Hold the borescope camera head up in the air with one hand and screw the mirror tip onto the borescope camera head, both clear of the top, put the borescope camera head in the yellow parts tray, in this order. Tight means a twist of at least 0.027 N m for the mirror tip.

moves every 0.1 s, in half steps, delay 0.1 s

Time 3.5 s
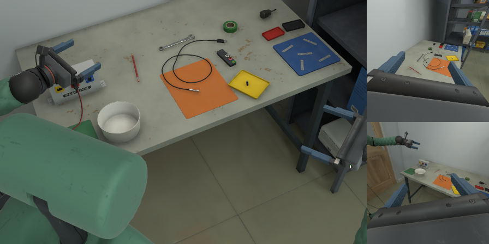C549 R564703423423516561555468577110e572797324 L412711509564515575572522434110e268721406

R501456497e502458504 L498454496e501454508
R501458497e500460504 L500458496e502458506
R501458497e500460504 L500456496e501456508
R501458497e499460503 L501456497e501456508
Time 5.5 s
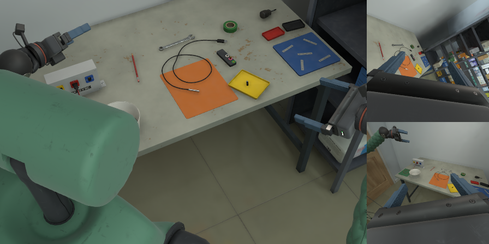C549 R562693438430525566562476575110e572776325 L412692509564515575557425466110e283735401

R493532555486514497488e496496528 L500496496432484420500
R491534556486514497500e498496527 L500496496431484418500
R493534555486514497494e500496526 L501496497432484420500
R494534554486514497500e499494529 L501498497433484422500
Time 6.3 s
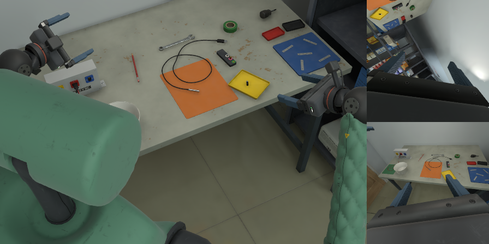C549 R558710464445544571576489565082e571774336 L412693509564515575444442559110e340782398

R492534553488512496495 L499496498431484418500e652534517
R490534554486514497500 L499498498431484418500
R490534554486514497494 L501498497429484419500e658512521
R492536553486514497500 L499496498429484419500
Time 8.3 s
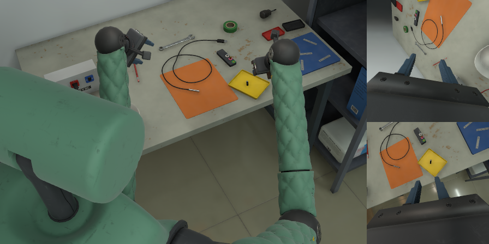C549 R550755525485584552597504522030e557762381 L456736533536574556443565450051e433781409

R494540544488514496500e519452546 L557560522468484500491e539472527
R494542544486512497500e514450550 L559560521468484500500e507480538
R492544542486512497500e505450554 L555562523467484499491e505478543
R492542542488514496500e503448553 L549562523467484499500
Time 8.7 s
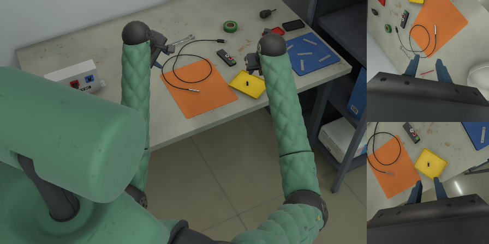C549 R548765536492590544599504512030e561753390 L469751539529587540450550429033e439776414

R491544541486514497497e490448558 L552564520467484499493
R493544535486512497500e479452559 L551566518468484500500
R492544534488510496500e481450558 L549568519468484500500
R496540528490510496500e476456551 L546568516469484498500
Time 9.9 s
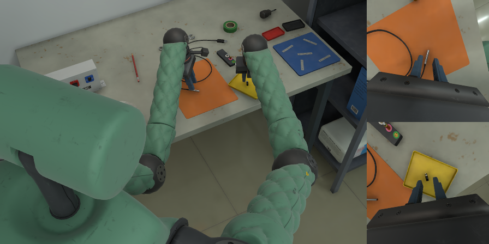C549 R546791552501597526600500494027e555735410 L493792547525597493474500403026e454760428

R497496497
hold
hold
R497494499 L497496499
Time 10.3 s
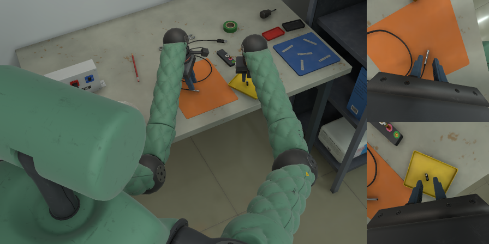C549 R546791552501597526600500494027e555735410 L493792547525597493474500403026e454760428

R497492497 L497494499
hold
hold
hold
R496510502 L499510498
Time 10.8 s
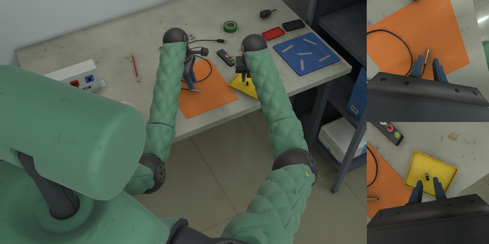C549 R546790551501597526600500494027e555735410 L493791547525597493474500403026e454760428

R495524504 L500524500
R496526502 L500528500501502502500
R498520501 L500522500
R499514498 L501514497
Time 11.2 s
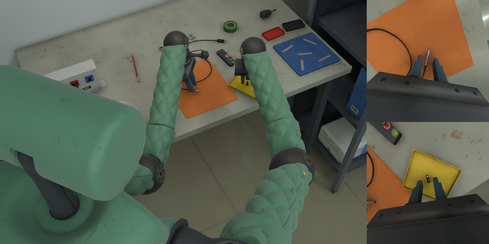C549 R545795552501597526600500494027e553735411 L493796548524597493473500404026e453760428

R498508496 L499508498
hold
hold
R497496499500500500473 L499496498500500500474
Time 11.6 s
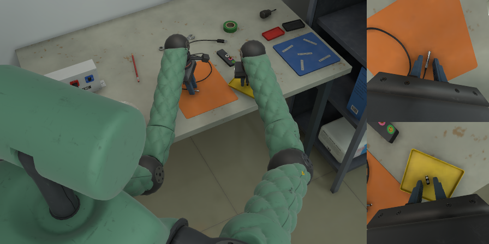C549 R545798552501597526600500494027e552735411 L493799548524597493473500404026e453761428

hold
hold
hold
hold
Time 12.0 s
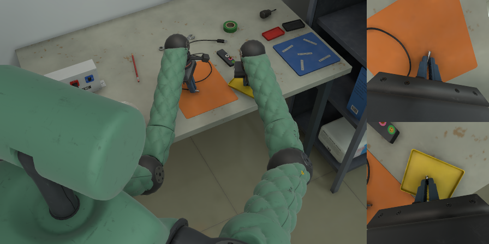C549 R545798553501597526600500494007e552735411 L493798548524597493473500404007e453761428

hold
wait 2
R499484498 L499480498502500499500
R498470496500496500500 L502464499504502498500
R496456495506488504500 L508454499513510499500
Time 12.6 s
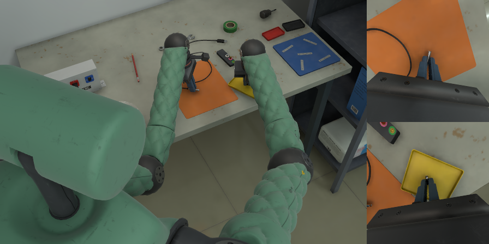C549 R545796553501597526600500494007e553735411 L493796548524597494473501404007e453761427

R494452496510480509500 L511450500523518499500
R495452493509476511500 L515448500527522497500e476512504
R490450491510476513500 L519448503527522497500e460516512
R488454488512476512500 L519454503525522498500e470512510
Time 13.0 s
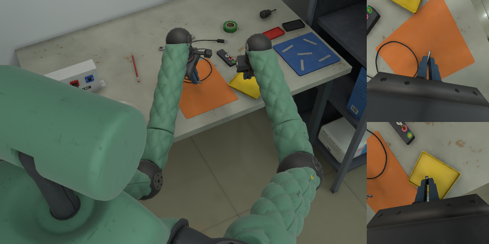C549 R544786552491595531599506510007e558735408 L497786548525596507460517410007e452763425

R488454486512476512500 L520452502526522496500e487506505
R486454482509476511500 L524452501526522496500e494502500
R487454479509474511500 L528454499527522497500e493502503
R483460475510474513500 L528454499527520497500
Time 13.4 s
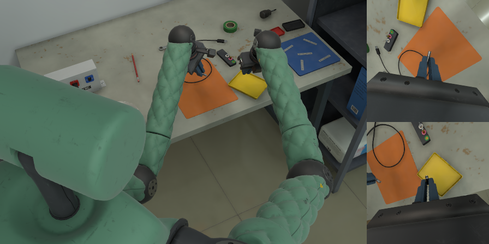C549 R541777548476590536595513529007e564737403 L502776549530593522447535423007e447767424

R482462473510476513500e502510488 L529454501527520497500
R480462472511476511500e500512489 L530456500527522497500
R477462471511476511500 L530456500527522497500
R478464472510476513500 L530458498524522496500
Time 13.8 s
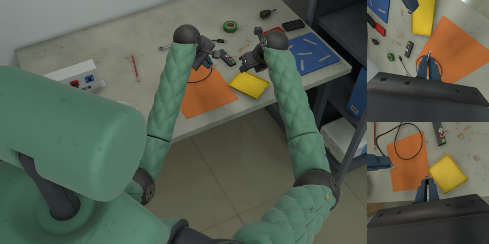C549 R538769543462585537586518547007e567741397 L509766549536587535436550441007e445769422

R475462476510476513500 L534456499526522496500
R472460484509476511500 L534456499526522496500
R469464493508478510500 L533458497525520498500
R471470503508480510500 L527464497523518497500
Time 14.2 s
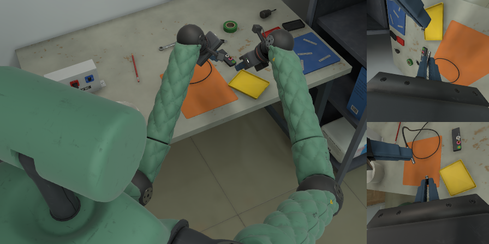C549 R532761538448578535574521564007e569742394 L517757549544578545429561464007e444770421

R478478509508484508500 L521470498518514497500
R487486505504492505500 L511480500512508497500
R494494500
hold
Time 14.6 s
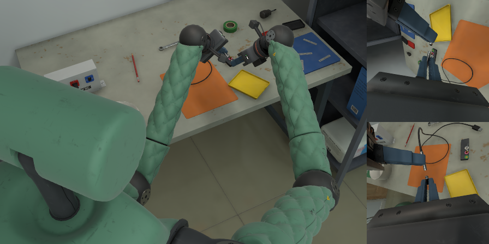C549 R529757540441574533567522571007e567741397 L521752549549572549428565477007e442771422

L499496498
hold
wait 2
R497496499
hold
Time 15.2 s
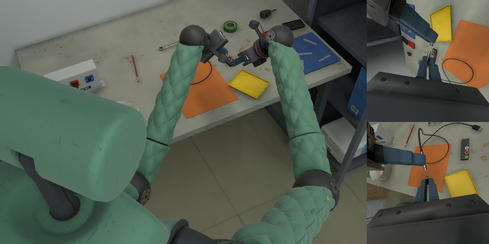C549 R529757540441574533567522571007e567741397 L522752549549572549428565477007e442771421

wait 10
R495496504
R490494508499498498500
R490492508
R492492506
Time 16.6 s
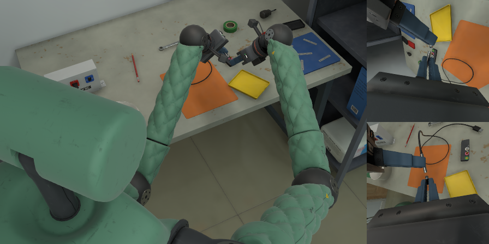C549 R528757541441574532566522572007e566740398 L522752549549572549428565477007e442771421

R493492503 L497498497
R494494502
R496494502
R496494502499500503500 L497496499502502499500
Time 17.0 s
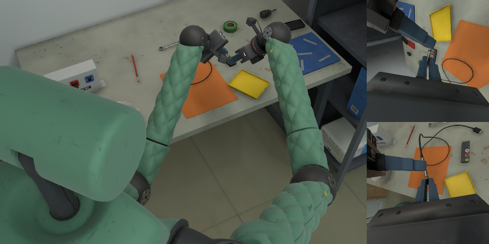C549 R527757542441574532566522572007e566739400 L521753548549572549428565477007e442771421

R496496502491496510500 L497496499509508490500
R497496499484490518500 L499498498516512480500
R497498499481486521500 L497498497519514477500
R496496500481486523500 L497498497520516476500
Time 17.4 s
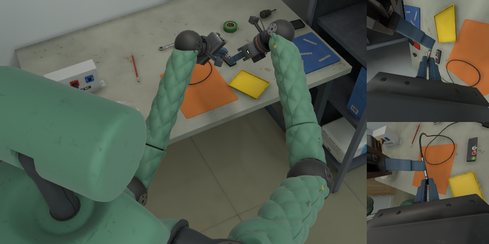C549 R527757542433570522560534573007e564737403 L522753549559562552434574487007e439773419

R497496499481488523500 L497498497520516476500
R497494499481488523500 L497496497520514476500
R497494499481486523500 L498496496520514476500
R497496497481488523500 L498498496519514479500
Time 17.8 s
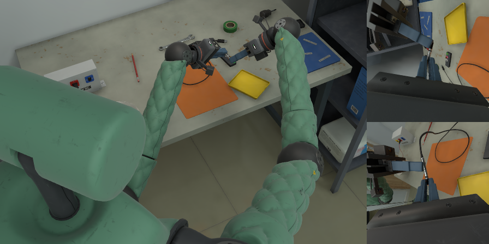C549 R527756543420559504544554572007e558730412 L521752549574542553447585506007e433778414

R498496494488492514500 L496498495512510486500
R500496494
hold
R503496492 L500496496
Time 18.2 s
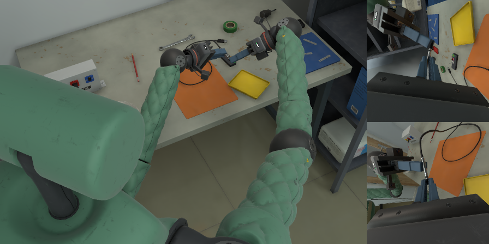C549 R527757542415552496535563569007e554723418 L521753549580532551455588515007e428781413

hold
hold
hold
R500496496 L497496499
R500496496 L497496499
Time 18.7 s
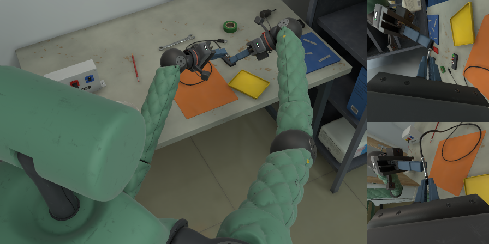C549 R527757542415552496535563569007e554724418 L521753549580532551455588515007e428781413

hold
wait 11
R500496496500500500515
hold
hold
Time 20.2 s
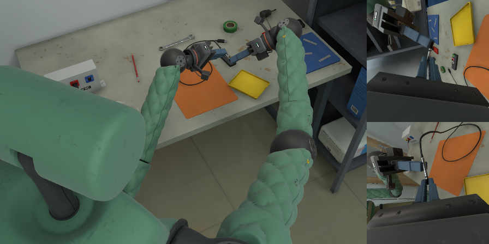C549 R527757542415552496535563569013e554724418 L521753549580532551455588515007e428781413

hold
R498498496502506504500 L499498498495498498500
R497496497502518510500 L497500499483492496500
R497496499502526514500e494536481 L499502498472488496500
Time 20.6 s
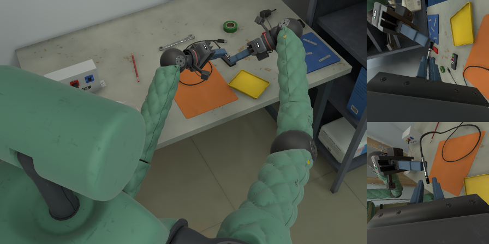C549 R527757542414551498536563569022e554725417 L521753549580532551455589513007e428781413

R500494500502528516500 L499502498468486496500
R497494499504528516500 L497502499467486494500
R498494501506528515500 L495504498467486494500e531482511
R496494502508528514500 L497504497468486496500e509486522
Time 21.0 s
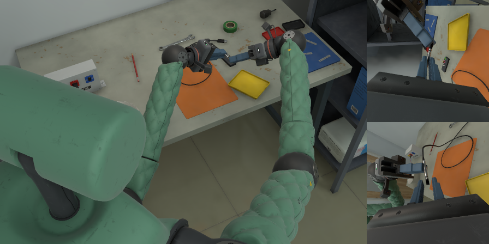C549 R527756542411541517542566562022e556738407 L521754549576541550459590488007e437778411

R496496502510526513500 L495504498468486496500e501488528
R496498500510526513500 L493504499467486494500
R494496502512524512500 L495504498469488493500e521482519
R496496502512522514500 L498504496470488495500e504484526
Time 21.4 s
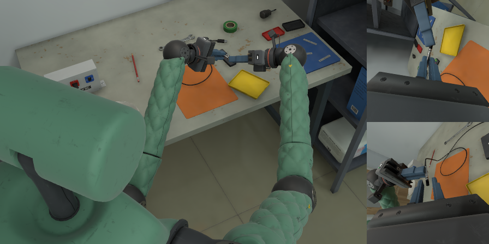C549 R527756543413531538548567557022e554750397 L520756549573550547465586462007e439776413

R494496502512522514500 L498504496468486496500e498486531
R496498500525514503500 L497502497472488496500
R497496499556498474500e477510501 L496498500486494497500
R499496498581486451500 L497496499
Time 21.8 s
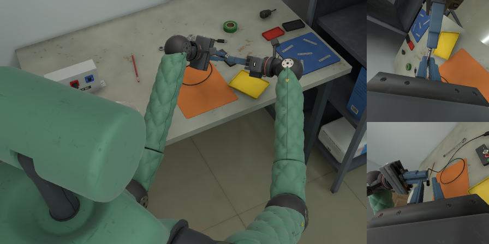C549 R526756544417519553552562559022e549759390 L520757548570558541473575440007e441774416

R497498497589482443500
R497498499590480441500
R497496499590480441500e492488518
R499496498590480441500
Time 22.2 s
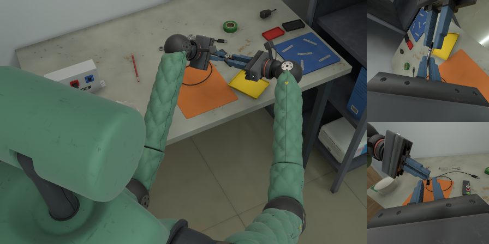C549 R526756544418517554554492584022e548760389 L520757548570558541473574439007e441774416

R497498497588482442500
R497494499590482441500e494490516
R499496498590480441500
R497496499574484450500
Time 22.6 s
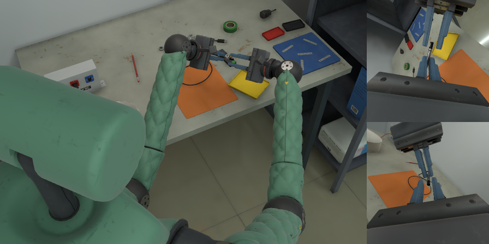C549 R526756544418517554522422558022e548760390 L520757548570558541473574439007e441774416

R497496499539492473500
hold
hold
R497496497500502500500
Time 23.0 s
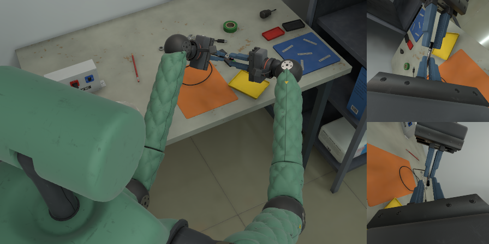C549 R526756544418518554498404528022e548760390 L520757548570558541473575439007e441774416

R497494497503506501485
hold
R497496499
hold
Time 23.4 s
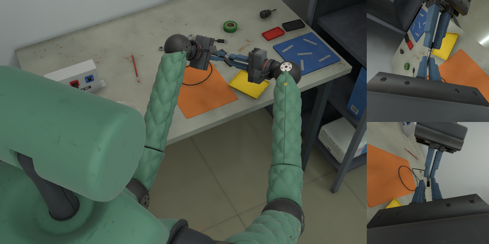C549 R526756544419517556499404527008e547762388 L520757548570558541473575439007e441774416

R497496499493502505500
R497496499462508524497e492492516
R497496499429514549500
R497496499416518559500
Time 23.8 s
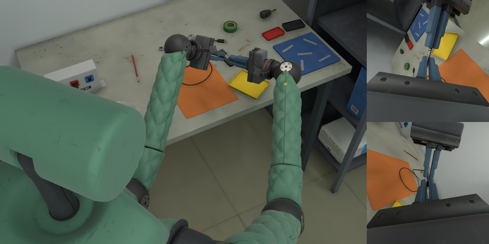C549 R526756544419517556508408539007e547762389 L520757548570558541474575439007e441774416

R497496499412520560500e495490513
R497498497412520560500
R497498497412518560500
R497498497411518561500e498490516
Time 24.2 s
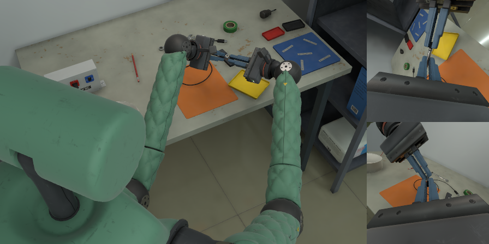C549 R526755544419517557548463579007e547762388 L520757548570559540473574439007e441774416

R497498499411520561500
R497498497412518560500
R497498497413518562500e495488515
R497498497412518560500
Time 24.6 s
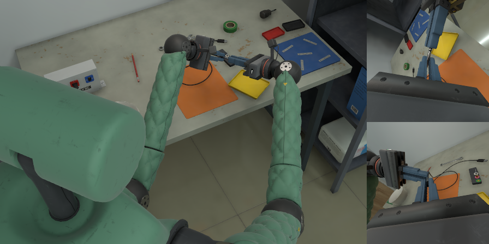C549 R526756544419517557558543569007e547762389 L520757548570559540473574439007e441774416

R494498496412518560500e495490515
R494498496412518560500
R494498496412518560500
R497496497412516560500e496490517
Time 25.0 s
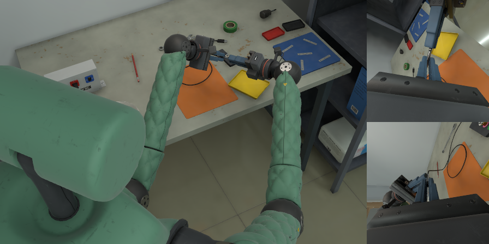C549 R526756544420517557529595513007e547762388 L520757548570559540473574439007e441774416

R497496497411516561500
R495496498411518563500
R495496498413518562500e495488515
R496496495411516563500
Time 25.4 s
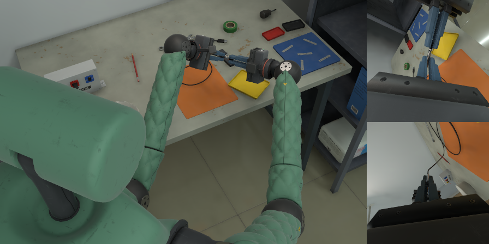C549 R526756544420517557482584449007e547762388 L520757548570558540473574439007e441774416

R496496495412516560500e496488517
R497496497412518560500
R495496498414518559500
R497494497414516559500e496486517
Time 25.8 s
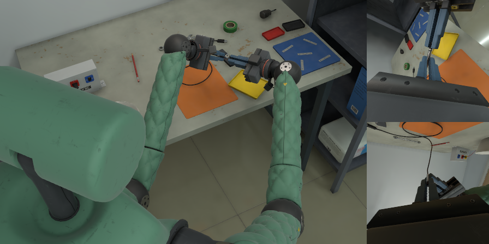C549 R526756544420517557446517418007e547762388 L520757548570558541473575439007e441774416

R497494497420516557511
R497496499452510535500
R497496499483502511500
hold
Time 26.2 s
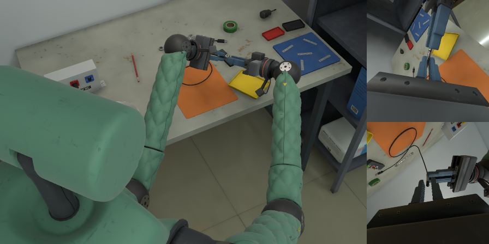C549 R526756544419517557443453433018e547761388 L520757548570558541473575439007e441774416

R499496498507498495500
R499498498539492473500
R497496499572486450500
R497496499586482441500e491492515
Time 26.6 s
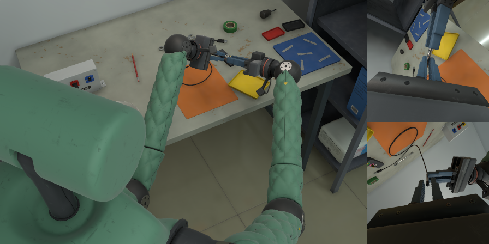C549 R526756544419517556442466426018e548761389 L520757548570558541473575439007e441774416

R498498496586482441500
R497498499588482440500
R499496498589482437500e495490515
R499496498587482438500
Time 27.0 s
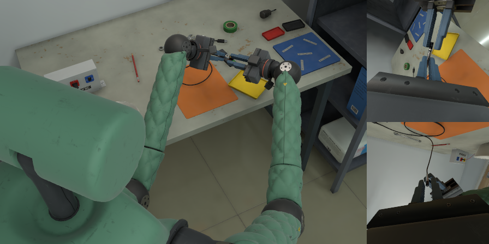C549 R526756544419517556455544422018e547761388 L520757548570558541473575439007e441774416

R497496499589480439500
R497496499589480439500e496490517
R499496498588482440500
R497496497589482437500
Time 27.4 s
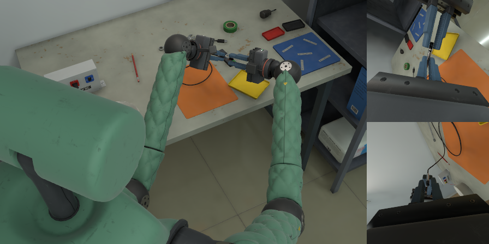C549 R526756544419517556498595468018e547761389 L520757548570558541473575439007e441774416

R499496498589482437500e493490514
R499496498589482439500
R497496499588482440500
R497498499586482441500
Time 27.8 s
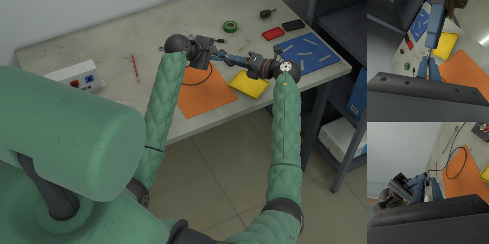C549 R526756544419517557543583536018e547762388 L520757548570558541473575439007e441774416

R497496499589480437500e494490516
R498496496587482438500
R497496497588482440500
R499496498586480441500e494488518
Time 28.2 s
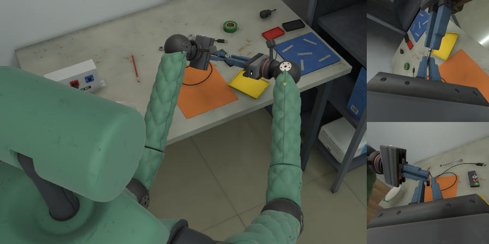C549 R526756544420517557559517579018e547762388 L520757548570558541473575439007e441774416

R499496498586480441500
R497496499589482439500
R497498499589482439500
R497498499587482438500e494488518
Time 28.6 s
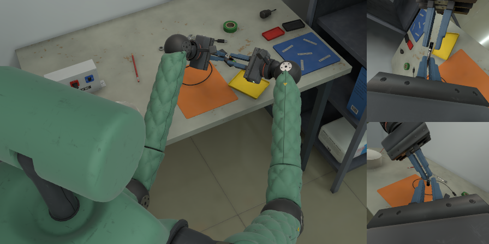C549 R526756544419517557537440571018e547762388 L520757548570558541473575439007e441774416

R499496498582482442500
R497496497549488467500
R497496499517496489500
R497496499503500497500
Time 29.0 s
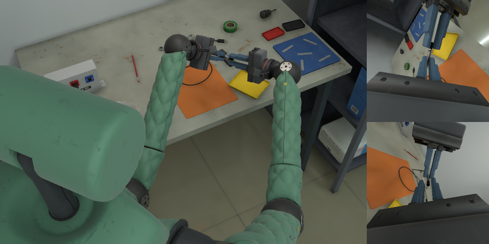C549 R526756544419517556500404528018e547761389 L520757548570558541473575439007e441774416

hold
hold
R498496496499502498500
R498494496498504496489
